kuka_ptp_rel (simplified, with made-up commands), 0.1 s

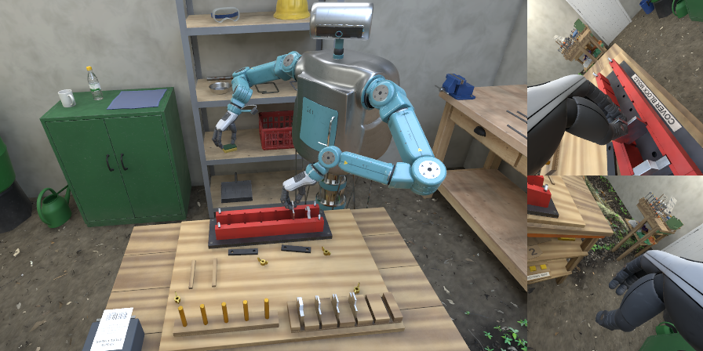R joints 42 66 -49 137 38 -80 63, 403 -257 1025, 0 1 -100, 100 0 0, 40, tips 15 19 124, 21 74 126, 4 74 125. L joints 35 59 -51 131 36 -62 37, 402 189 978, 6 -2 -100, -88 47 -6, 0, tips 15 -38 124, 21 -53 126, 4 -54 125. Torso joints 394. Base. Camera 989 891 1716, -46 -69 -56, -82 57 -3

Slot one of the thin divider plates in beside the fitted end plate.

R: GRIP(40.2)
L: PTP_REL {A1 -1.10, A2 -0.22, A3 -0.40, A4 -0.70, A5 -1.35, A6 1.10, A7 0.06}
L: GRIP(0.4)
